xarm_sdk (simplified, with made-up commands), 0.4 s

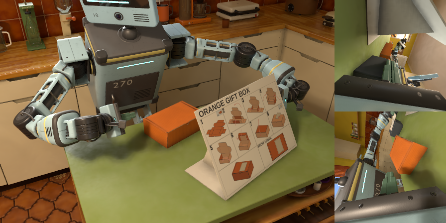R 458 -125 155, -45 85 -27, 53 2 -84, 0. L 517 438 83, 2 -100 -10, 1 -10 100, 0. Base. Camera 1422 -406 762, -79 35 -51, 42 91 -2
right.set_servo_cartesian([458.5, -125.1, 154.5, -107.6, -27.6, 36.3])
right.set_gripper_position(0)
left.set_servo_cartesian([517.3, 437.7, 83.0, 95.6, 0.2, 1.3])
left.set_gripper_position(1)
base.move(0.0, 0.0, 0.0)

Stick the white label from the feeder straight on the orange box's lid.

right.set_servo_cartesian([436.0, -80.1, 144.9, -137.7, -45.3, 66.7])
right.set_gripper_position(1)
left.set_servo_cartesian([524.5, 407.8, 139.2, 96.0, -0.8, 3.2])
left.set_gripper_position(0)
